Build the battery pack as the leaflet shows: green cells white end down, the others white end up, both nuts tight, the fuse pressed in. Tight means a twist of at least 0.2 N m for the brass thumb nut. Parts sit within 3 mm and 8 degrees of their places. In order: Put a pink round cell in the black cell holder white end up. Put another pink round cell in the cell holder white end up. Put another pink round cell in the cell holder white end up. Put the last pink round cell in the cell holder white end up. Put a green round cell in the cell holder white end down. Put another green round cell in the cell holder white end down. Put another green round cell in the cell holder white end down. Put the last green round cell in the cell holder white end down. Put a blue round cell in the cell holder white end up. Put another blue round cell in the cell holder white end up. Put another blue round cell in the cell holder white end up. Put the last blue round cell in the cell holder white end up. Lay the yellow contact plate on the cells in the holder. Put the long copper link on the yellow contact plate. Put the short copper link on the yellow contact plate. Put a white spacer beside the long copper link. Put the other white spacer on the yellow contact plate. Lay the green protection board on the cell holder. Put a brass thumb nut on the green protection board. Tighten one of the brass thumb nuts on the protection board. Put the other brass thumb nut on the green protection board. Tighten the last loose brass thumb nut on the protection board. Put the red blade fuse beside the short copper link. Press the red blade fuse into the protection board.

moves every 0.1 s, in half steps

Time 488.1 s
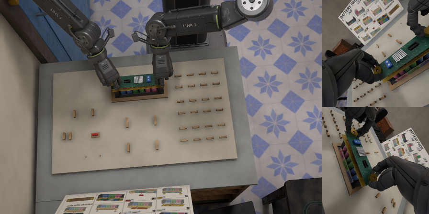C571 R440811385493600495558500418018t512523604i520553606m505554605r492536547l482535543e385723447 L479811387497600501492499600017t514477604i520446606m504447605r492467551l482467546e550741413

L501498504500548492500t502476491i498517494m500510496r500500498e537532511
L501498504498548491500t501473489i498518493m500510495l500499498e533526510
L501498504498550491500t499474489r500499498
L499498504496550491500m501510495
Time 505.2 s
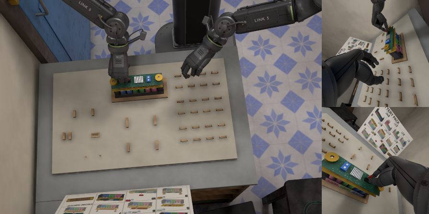C571 R451807385499600495496494400000t514531605i514543605m505538553r491536547l482535543e398728450 L507804390490598481579520558033t513483605i520437605m505438606r492466555l482467550e600737417

R502508502
R502506502e503498493
R502506502
R502506502
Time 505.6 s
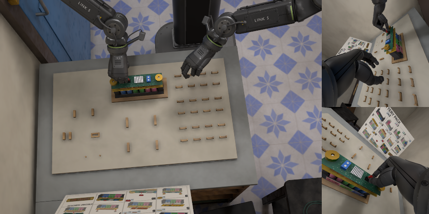C571 R451808385500600495497495400000t514531605i514543605m505538553r491536547l482535543e398728449 L507804390490598481579520558033t513483605i520437605m505438606r492466555l482467550e600737417

R502506502
R502506502
R502504502
hold
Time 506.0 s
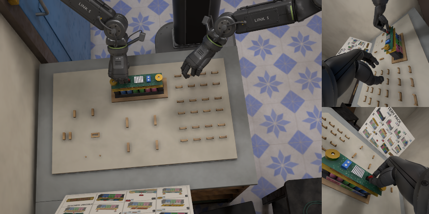C571 R451809385500600495497495400000t514531605i514543605m505538553r491536547l482535543e399728449 L507804390490598481579520558033t513483605i520437605m505438606r492466555l482467550e600737417

hold
Rt501508498i500496499
Rt500501500i500499500
Rt500499500i500501500
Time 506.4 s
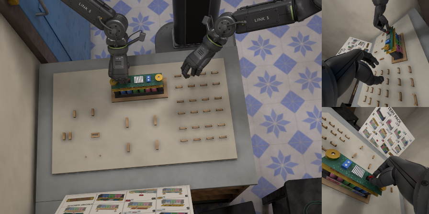C571 R451810385500600495497495400000t514530605i514544606m505538553r491536547l482535543e399728449 L507804390490598481579520558033t513483605i520437605m505438606r492466555l482467550e600737417

Rt500499500i500501501
Rt500498499i500502500
R502500502t500498500i499503501
Rt500493500i499510500m500500502r500500501l500499502
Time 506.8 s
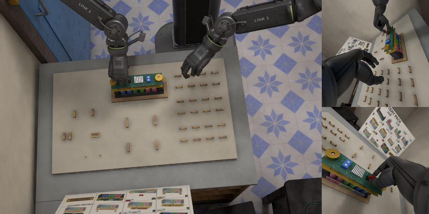C571 R451810385500600495497495400001t513528605i514546606m505538553r491536547l482535543e399728449 L507804390490598481579520558033t513483605i520437605m505438606r492466555l482467550e600737417

Rt500495500i499508500m500500504r500499503l500499503
Rt499498499i499505499m500499507r500498506l501498503
Rt500502500m500500504l501499504
R502494502m500501503
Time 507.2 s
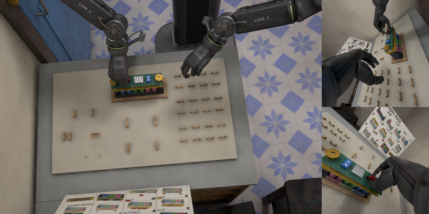C571 R451810385500600495497495400008t513524604i513553606m505537558r492534552l482533546e399728449 L507804390490598481579520558033t513483605i520437605m505438606r492466555l482467550e600737417

R502484502t500502500m500500502r500500502l500500503
R502476502494500501500m500500502r500500502
R501476504482500501500
R502478509471500501500m500500502r500500502l500500501
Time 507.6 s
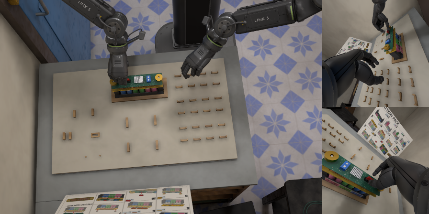C571 R451807385499600493497493400006t513526604i513553605m505537560r492534554l482533549e398727450 L507804390490598481579520558033t513483605i520437605m505438606r492466555l482467550e600737417

R502482511463500501500
R502484511465500501500
R502486511471500501500
R502490509480500500500
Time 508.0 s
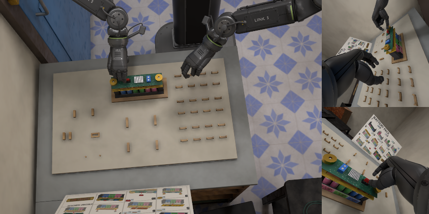C571 R451804386499596473497473404006t513526604i513553605m505537562r492534556l482533550e397728453 L507804390490598481579520558033t513483605i520437605m505438606r492466555l482467550e600737417

hold
hold
hold
hold
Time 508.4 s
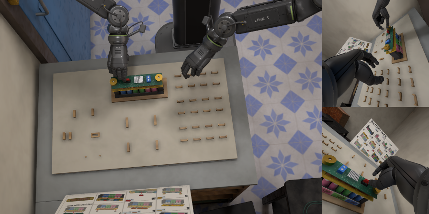C571 R451804386499595468497468405006t513526604i513553605m505537562r492534556l482533550e397728454 L507804390490598481579520558033t513483605i520437605m505438606r492466555l482467550e600737417

hold
Rt507503500i500503501m500500502
Rt528516495i500528499m499503520r500499508l500500502
Rt540531483i502550490m497534542r498516537l499503521
Rt535543470i508557479m495579530r494557543l491529537
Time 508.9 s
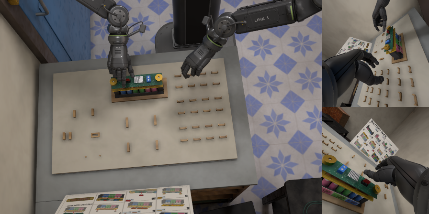C571 R451804386499595468497468405012t547545596i513589603m503551596r491537580l480532562e397728454 L507804390490598481579520558033t513483605i520437605m505438606r492466555l482467550e600737417

Rt509547463i507539480m499583506r494584519l487561526
Rt494534472i507518487r496570494l487563504
Rt494515486i504506494r499535484l490540488
Rt496503498i501497503m501505496r500510492
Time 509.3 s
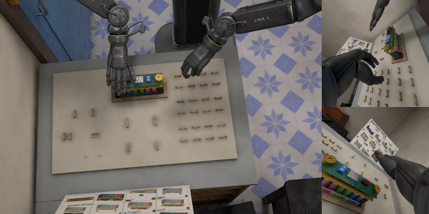C571 R451804386499595468497468405022t551585564i521617586m503623591r486615588l468595579e397728454 L507804390490598481579520558033t513483605i520437605m505438606r492466555l482467550e600737417

Rt499491507i494475517m500478512r500491506l499503498
Rt492480511i492446523m500434508r502453514l502479510
Rt482468508i495431514m502417478r505423492l509445503
Rt472462498i499447503m502439460r506431466l513437479
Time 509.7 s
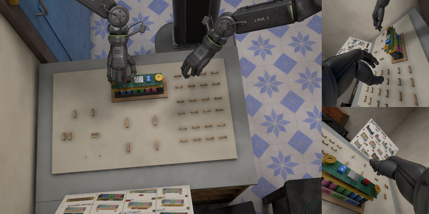C571 R451804386499595468497468405000t542567575i514570608m503560599r488571600l472575586e397728454 L507804390490598481579520558033t513483605i520437605m505438606r492466555l482467550e600737417

Rt478472494m502476464r503463457l509457466
Rt486483495i500491498l506486471
Ri500496499
Rt498498499r500500497l501500496
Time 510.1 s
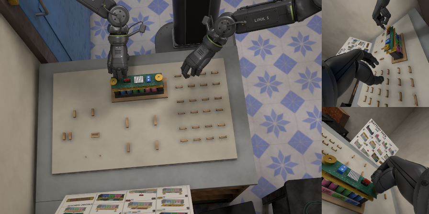C571 R451804386499595468497468405000t519539569i514541605m505537563r491534557l481533551e397728454 L507804390490598481579520558033t513483605i520437605m505438606r492466555l482467550e600737417

R502502502498500500500t499499499i500498499m500500499
R504506503t499499499
R503510505t499499499
R503512505t499500499i500501501
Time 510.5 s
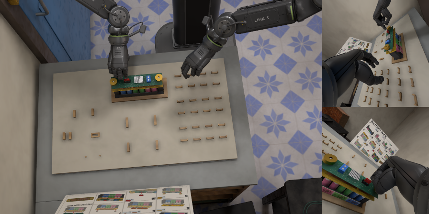C571 R451805386499595467497467405000t519537568i515538604m505537562r491534556l481532551e397729454 L507804390490598481579520558033t513483605i520437605m505438606r492466555l482467550e600737417

R502512502i500501500
R502510502
R502508502i500501500
R502508502i500499500
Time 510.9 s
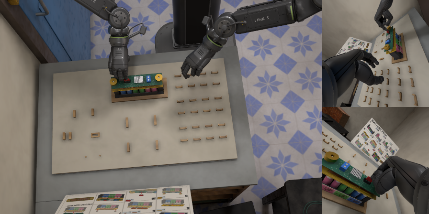C571 R451807386499595467497467405000t518537567i515540604m505537562r491534556l481532551e397730453 L507804390490598481579520558033t513483605i520437605m505438606r492466555l482467550e600737417

R502510502
R502512502i500499500
R502514502i500501500
R500514500
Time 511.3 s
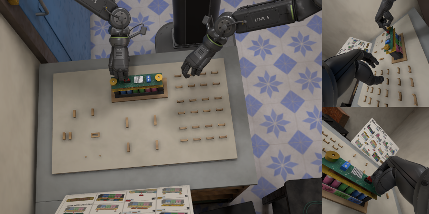C571 R451808386499594467497467406000t518537567i515539604m505537562r491534556l481532551e398731453 L507804390490598480579520558033t513483605i520437605m505438606r492466555l482467550e600737417

R500516502
R500518502
hold
R500500500500500500500
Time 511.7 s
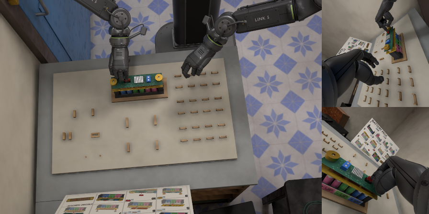C571 R451808386499594467497467406000t518537567i515539604m505537562r491534556l481532551e398731453 L507804390490598480579520558033t513483605i520437605m505438606r492466555l482467550e600737417

hold
R500500500
hold
R501502504
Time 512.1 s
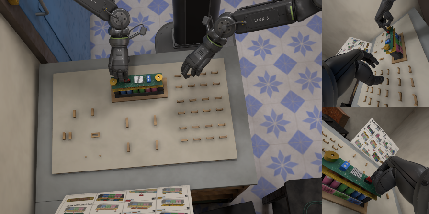C571 R451808386499594467497467406000t518537567i515538604m505537562r491534556l481532551e398731453 L507804390490598481579520558033t513483605i520437605m505438606r492466555l482467550e600737417

hold
R501502504502500500500
R502490502i499503501
R502474502
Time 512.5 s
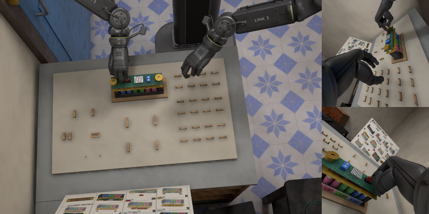C571 R451807386499595467497467406000t518537567i515539604m505537562r491534556l481532551e398731453 L507804390490598481579520558033t513483605i520437605m505438606r492466555l482467550e600737417

R494448487i499503501
R486426465i500501500
R478418445
R472420432i500499500
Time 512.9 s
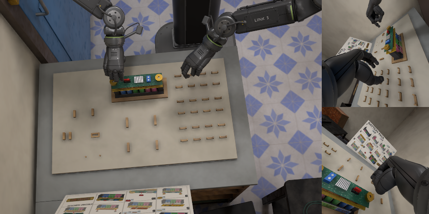C571 R448796380499595468497468405000t518537567i514541604m505537562r491534556l481532551e396725455 L507804390490598481579520558033t513483605i520437605m505438606r492466555l482467550e600737417

R474434434i500499500
R478450445
R488468465
hold
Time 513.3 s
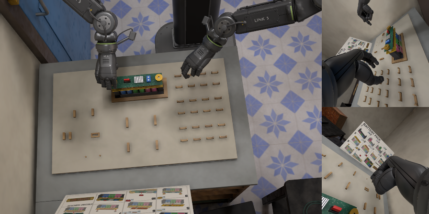C571 R445789371499595468497468405000t518537567i515540604m505537562r491534556l481532551e395722454 L507804390490598481579520558033t513483605i520437605m505438606r492466555l482467550e600737417

hold
Ri500501500
hold
Ri500501500
hold
